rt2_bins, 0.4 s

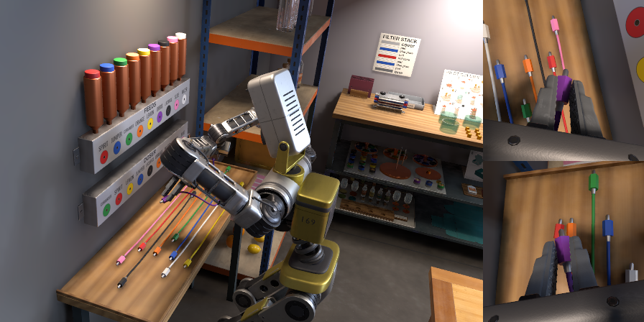R 435 -316 138, 26 -55 -79, -95 -28 -12, 15. L 404 139 198, 39 50 -77, 91 -35 23, 15. Base. Camera -236 1294 1038, 29 -84 -46, -92 -37 10

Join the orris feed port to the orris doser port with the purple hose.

0 122 146 144 137 140 185 255 125 82 174 117 133 72 255 128 128 128
